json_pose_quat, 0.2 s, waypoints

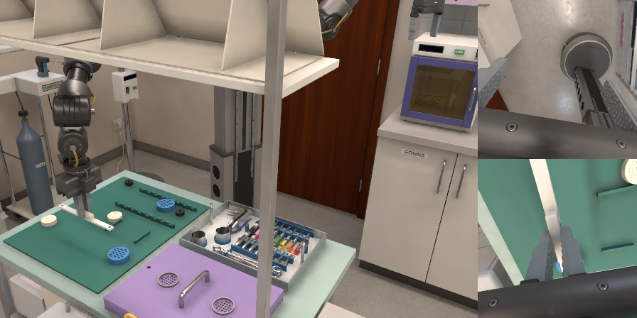R 254 -744 118, 0 0 -100, -41 91 0, 11. L 400 411 510, 0 0 -100, 0 -100 0, 110. Base. Camera 1314 -957 760, -75 50 -43, 55 83 1
{"right": {"position": [0.254, -0.744, 0.118], "rotation": [0.002, 0.210, -0.978, 0.002], "gripper": 0.011}, "left": {"position": [0.400, 0.411, 0.510], "rotation": [0.000, -1.000, -0.001, 0.000], "gripper": 0.110}, "base": [0.000, 0.000, 0.000]}

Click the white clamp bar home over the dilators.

{"right": {"position": [0.286, -0.690, 0.118], "rotation": [0.001, 0.210, -0.978, -0.001], "gripper": 0.000}, "left": {"position": [0.400, 0.412, 0.510]}}
